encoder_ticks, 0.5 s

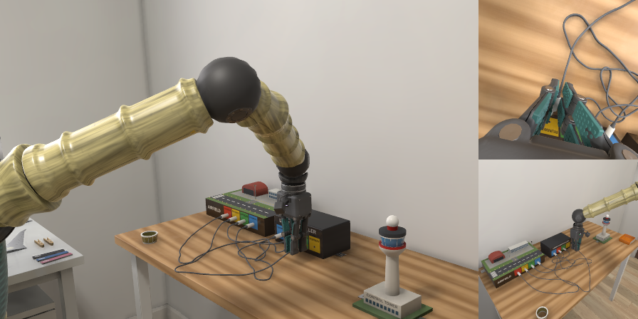R joints 128 48 29 93 -63 -60 37, 778 -443 53, 1 1 -100, 21 98 1, 10. Torso joints 563. Camera -357 -1248 594, 74 64 -21, 65 -76 -5
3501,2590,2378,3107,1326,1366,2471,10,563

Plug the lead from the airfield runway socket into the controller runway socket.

3474,2576,2386,3076,1336,1374,2450,0,563
